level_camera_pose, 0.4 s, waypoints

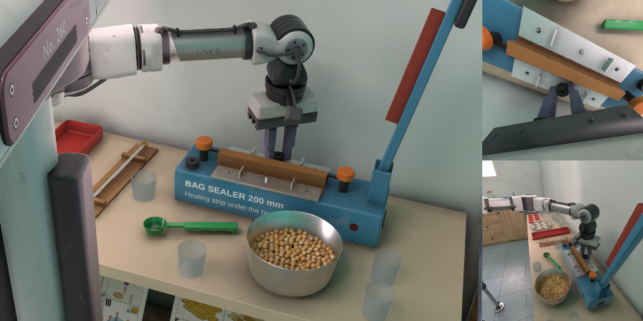R 107 616 1038, 1 100 7, -94 3 -34, 22. Base. Camera 710, 3 52 85, 100 -7 0
R527654509501600507406503466022 B500500500

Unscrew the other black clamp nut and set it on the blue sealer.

R527654509502600507464507407011
